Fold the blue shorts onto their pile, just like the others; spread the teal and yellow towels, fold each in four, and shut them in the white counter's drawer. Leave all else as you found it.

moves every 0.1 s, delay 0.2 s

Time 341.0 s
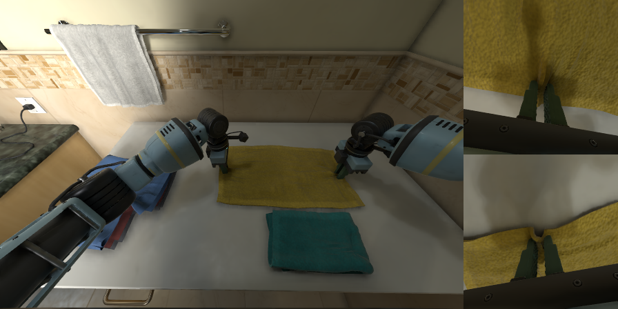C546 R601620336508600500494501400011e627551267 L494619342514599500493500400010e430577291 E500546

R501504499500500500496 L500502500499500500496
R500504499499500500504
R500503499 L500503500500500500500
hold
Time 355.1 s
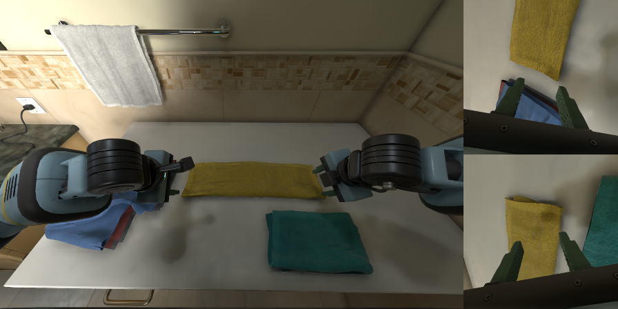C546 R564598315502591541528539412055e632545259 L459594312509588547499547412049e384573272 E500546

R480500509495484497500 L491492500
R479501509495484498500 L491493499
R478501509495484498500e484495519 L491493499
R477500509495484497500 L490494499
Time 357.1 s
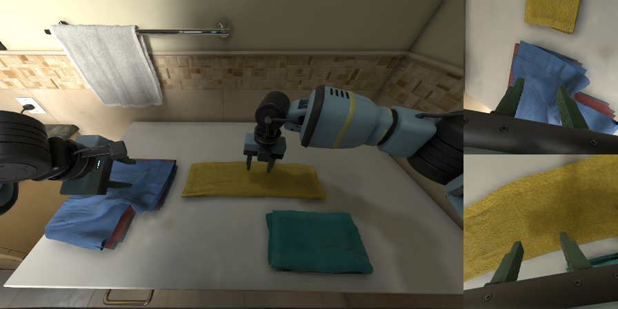C546 R521607331498600501599502489055e590545293 L431583310509588547499547412049e362560249 E500546

R495521501500495499500 L487498499
R498511501 L493498499
hold
R500500500
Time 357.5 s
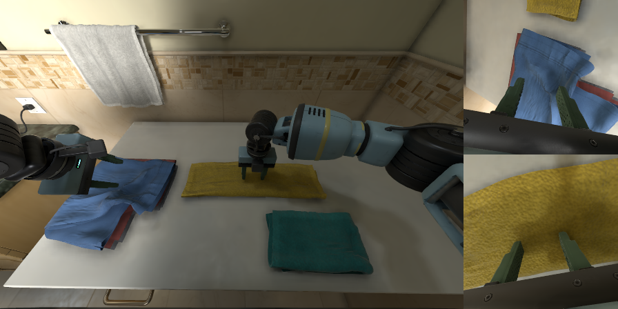C546 R519617331500600500600500497055e586550294 L425582309509588547499547412049e359557243 E500546

hold
R500500500
R500502500
R500504500
R500505500
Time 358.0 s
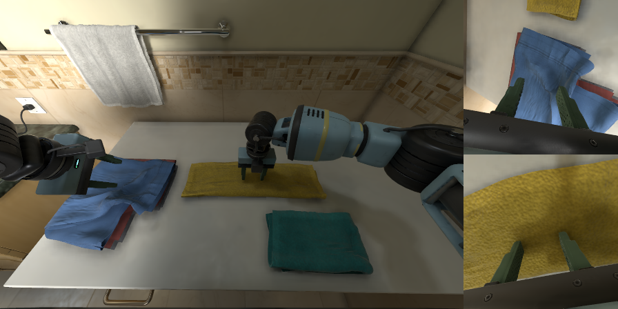C546 R519617331500600500600500497055e586551294 L425582309509588547499547412049e359557243 E500546

R500504500
R500504500
R500505500
R500505500
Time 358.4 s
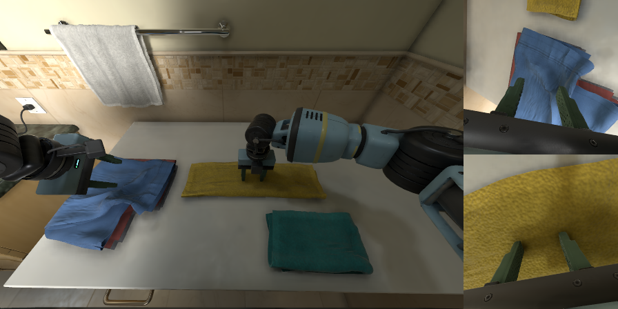C546 R519619332500600500600500497055e585552294 L425582309509588547499547412049e359557243 E500546

R500505500
L500501501
hold
hold
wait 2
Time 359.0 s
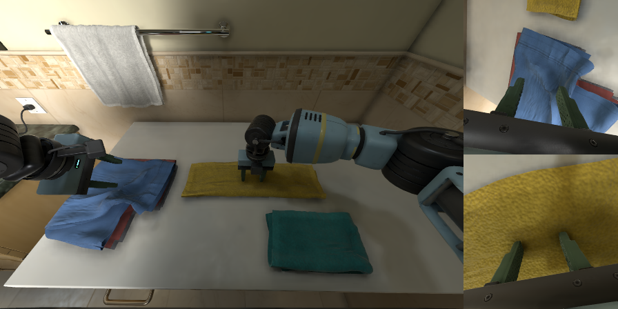C546 R519620332500600500600500497055e585552294 L425582309509588547499547412049e359557243 E500546

R500505500500500500490
R500505500500500500490
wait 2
R501504500500500500492
hold
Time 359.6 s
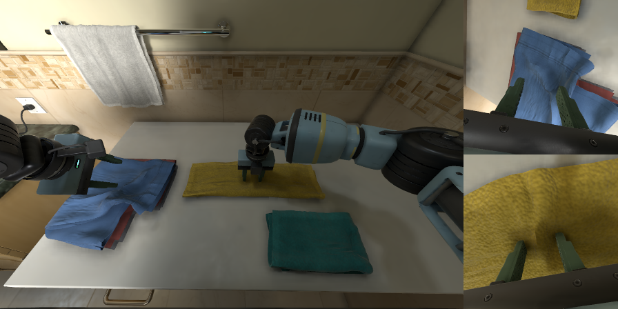C546 R519620332500600500600500497046e585552294 L425582309509588547499547412049e359557243 E500546

R500505500
hold
R501505499500500500491
hold
hold
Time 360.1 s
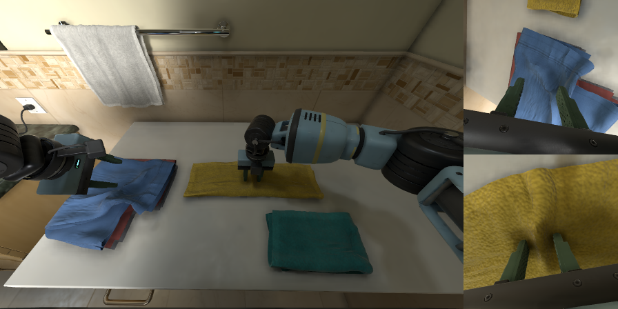C546 R519620332500600501600500497032e585552294 L425582309509588547499547412049e359557243 E500546

hold
R500505500499500500492
hold
hold
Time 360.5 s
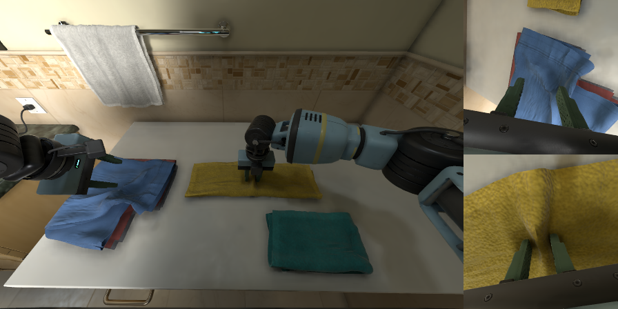C546 R519620332500600501600500497023e585552294 L425582309509588547499547412049e359557243 E500546

hold
R501505499500500500490
R501505499500500500490
hold
R500500500
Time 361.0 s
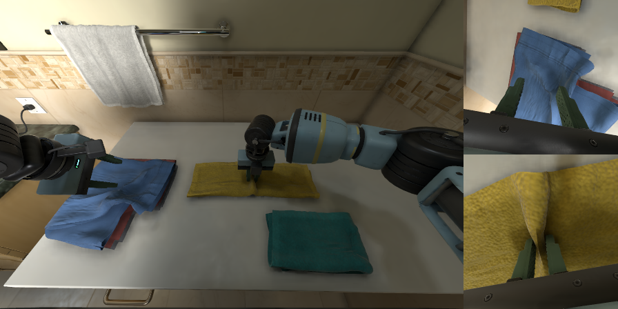C546 R519620332500600501600500497015e585552294 L425582309509588547499547412049e359557243 E500546

hold
hold
R500502500500500500503
hold
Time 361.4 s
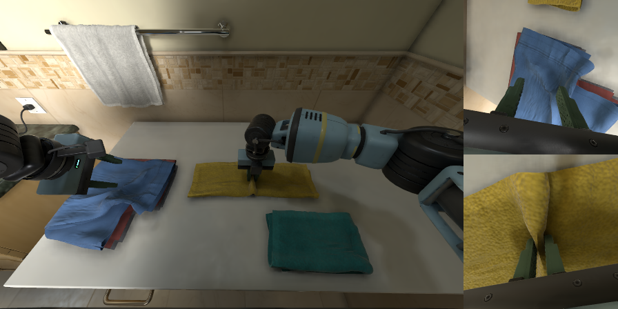C546 R519619332500600500600500497014e585552294 L425582309509588547499547412049e359557243 E500546

R500502500500500500497
R500502500500500500492
hold
R501503500
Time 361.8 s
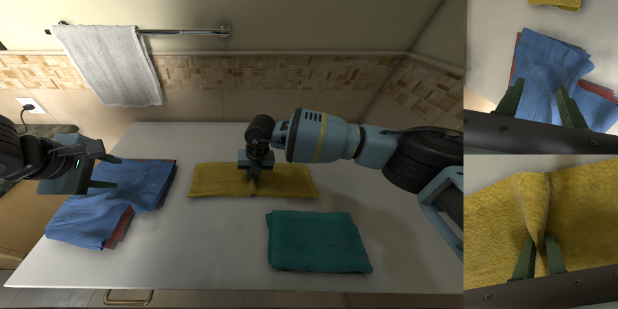C546 R519619332500600501600500497011e585552294 L425582309509588547499547412049e359557243 E500546

hold
R501504500
hold
R501503500500500500494
R501504500500500500494
R500504500500500500494
R500504500500500500495
